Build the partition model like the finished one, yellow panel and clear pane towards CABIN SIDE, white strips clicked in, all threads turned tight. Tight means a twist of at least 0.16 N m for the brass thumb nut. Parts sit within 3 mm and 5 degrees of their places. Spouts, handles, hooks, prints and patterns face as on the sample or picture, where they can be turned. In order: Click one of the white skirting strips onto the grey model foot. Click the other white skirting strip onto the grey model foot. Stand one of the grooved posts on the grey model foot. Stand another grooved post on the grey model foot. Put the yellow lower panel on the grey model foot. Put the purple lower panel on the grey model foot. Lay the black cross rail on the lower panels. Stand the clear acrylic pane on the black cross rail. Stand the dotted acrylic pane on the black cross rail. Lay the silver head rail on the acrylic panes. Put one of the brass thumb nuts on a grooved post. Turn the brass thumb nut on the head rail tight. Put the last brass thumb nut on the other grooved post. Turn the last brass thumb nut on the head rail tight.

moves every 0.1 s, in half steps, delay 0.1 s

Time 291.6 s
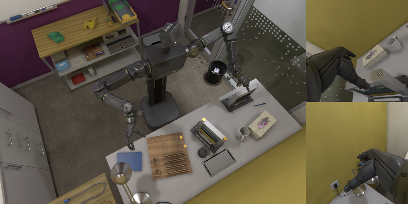C564 R470749305556553436440473425081t513490603i518589604m503590605r489590602l476588586e406755396 L672810422530594485437531571061t513511603i512411604m505464563r492467555l482468550e633743515

B507440466
B508437463
B508434462
B507432461
B507431460
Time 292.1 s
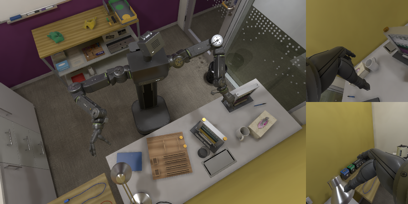C564 R418749296547553430430473433081t513490603i518589604m503590605r489590602l476588586e368755395 L634810385528594481447531579061t513511603i512411604m505464563r492467555l482468550e609743484

B507431460
B508431461
B508433462
B507436463
B507439465
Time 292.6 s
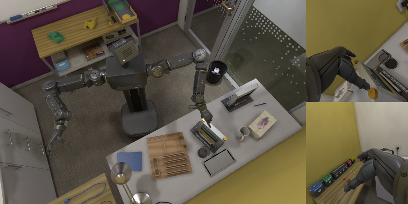C564 R359749295537553423421474444081t513490603i518589604m503590605r489590602l476588586e324755400 L586810352525594477459531586061t513511603i512411604m505464563r492467555l482468550e576743453

B507443467
B506449470
B505455474
B505461478
B504467481
